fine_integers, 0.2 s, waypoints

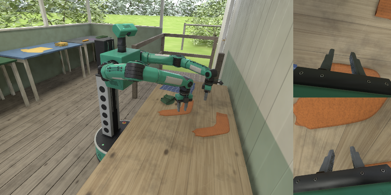R 643 -177 888, 0 0 -100, 79 61 0, 40. L 774 110 880, -1 0 -100, 6 -100 -1, 40. Base. Camera 796 -1178 1493, -35 81 -47, 91 41 3
64263,-17651,88846,13777,28212,37,3968,77353,10967,88002,-31347,-948,188,3961,0,0,0

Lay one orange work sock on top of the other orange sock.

64222,-17611,88863,13773,28218,36,3968,77319,11003,88025,-31341,-947,181,3961,176,-116,-1
